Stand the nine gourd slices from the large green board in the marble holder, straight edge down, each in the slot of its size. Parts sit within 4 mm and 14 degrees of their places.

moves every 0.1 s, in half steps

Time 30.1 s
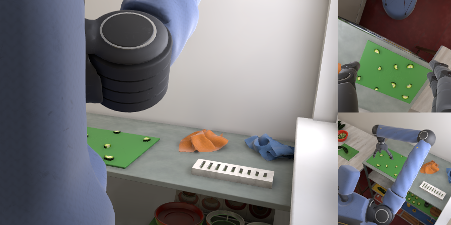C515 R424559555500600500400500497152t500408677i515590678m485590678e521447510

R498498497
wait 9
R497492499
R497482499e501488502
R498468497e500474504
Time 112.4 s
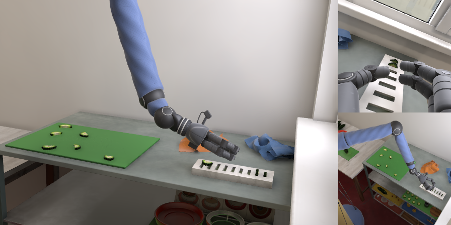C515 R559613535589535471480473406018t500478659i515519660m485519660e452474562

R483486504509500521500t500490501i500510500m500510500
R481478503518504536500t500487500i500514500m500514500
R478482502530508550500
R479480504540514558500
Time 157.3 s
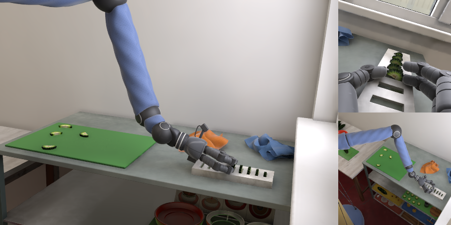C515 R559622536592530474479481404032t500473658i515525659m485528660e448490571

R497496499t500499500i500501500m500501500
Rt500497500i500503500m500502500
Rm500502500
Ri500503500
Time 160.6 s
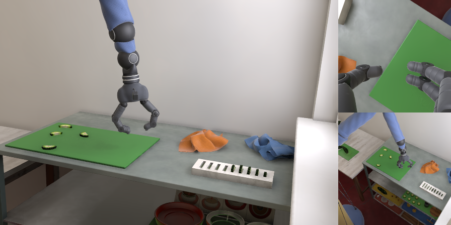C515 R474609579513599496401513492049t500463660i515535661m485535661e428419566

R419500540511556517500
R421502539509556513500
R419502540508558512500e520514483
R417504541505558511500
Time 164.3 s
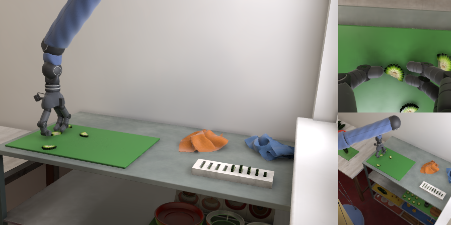C515 R389630622500600500537500593045t500466659i515533660m485533660e447468570

R499504498500500500500t500499500m500501500
hold
hold
Rm500500501
R501498497t500502500i500498500m500499500
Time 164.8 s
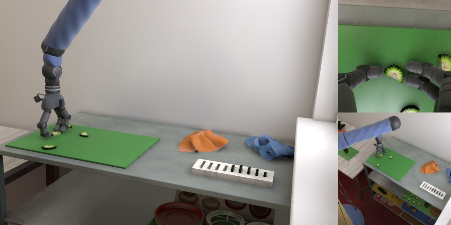C515 R389631622500600500537500593046t500465658i515533659m485533659e447469570

Rt500504500i500497500m500497500
Rt500504499i500496499
Rt500505498i500495499m500495499
hold
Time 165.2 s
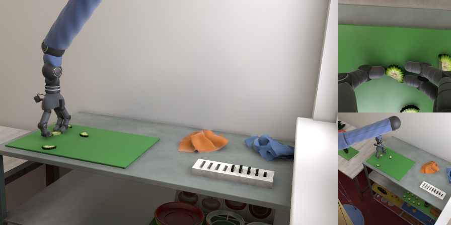C515 R389631622500600500537500593038t500469657i515529659m485530659e447469570

Rt500503499i500497500m500495500
Rt500503500i500498500
Ri500498500
Rt500504499i500498500m500495499
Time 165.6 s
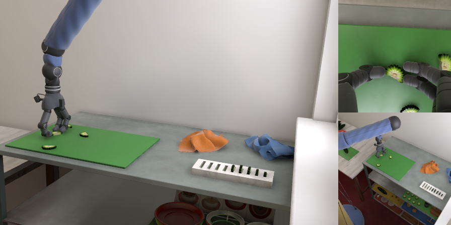C515 R389631622500600500537500593035t500470658i515526659m485529660e447469570

hold
Rt500503499
R498496497
Ri500500501
R499496498501500502500t500501500i500501501m500497500
R499492498
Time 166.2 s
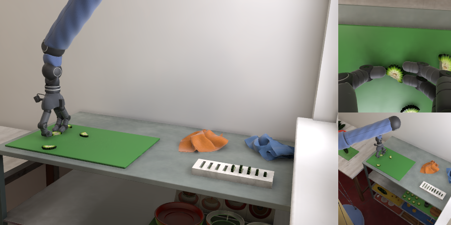C515 R389631622500600500537500593034t500470658i515525659m485528660e447469570

R501488497
R500484496t500502499
R498480497m500497499
hold
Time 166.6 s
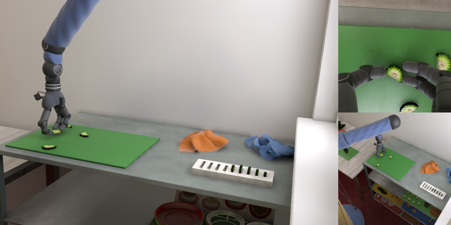C515 R389628622500600500537500593034t500471658i515526659m485528660e447466569

R499492498
hold
hold
R500490486
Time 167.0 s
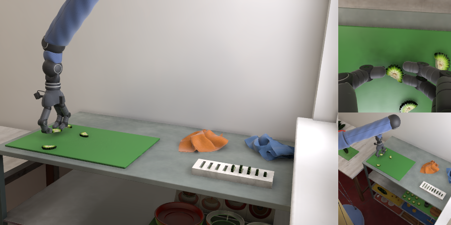C515 R389628622500600500537500593034t500471658i515526659m485528660e447465569

R503482472
R514476462500492500500
R526476455500484500500
R540476455499478498500
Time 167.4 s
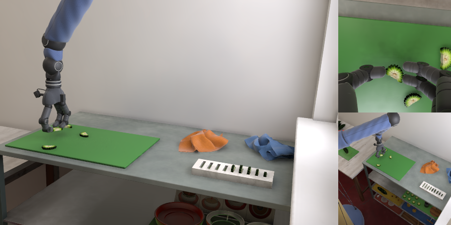C515 R392624615500600500531500595034t500471658i515526659m485528660e445455567

R547478455497472495500
R551482458496466493500
R552484459495464492500
R553486461493464490500e483464504
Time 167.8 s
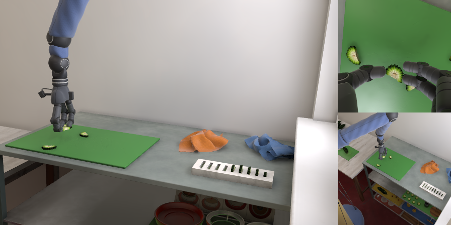C515 R403621607505600498508502600034t500471658i515526659m485528660e442444565

R551486465492464491500t500502500i500499500m500496499e483470506
R551488465491464489500e484476508
R552488466491464489500
R550490467491464489500
